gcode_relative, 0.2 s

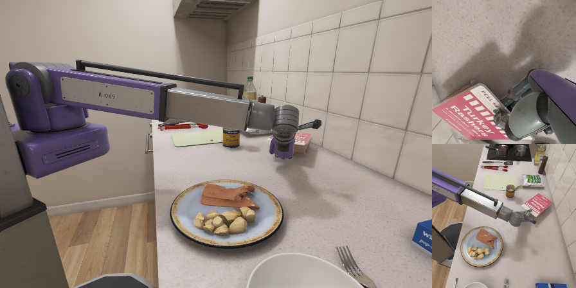R 500 -589 69, 97 22 -5, -5 -2 -100, 0, tips 16 41 122, 24 51 120, 7 51 123, -8 29 64, -17 31 56. Camera -294 -743 324, 82 47 -32, 49 -87 -1

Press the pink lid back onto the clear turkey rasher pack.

G91 G1 X-1.4 Y1.4 Z-16.6 A-0.3 B0.0 C-0.5 S0.0
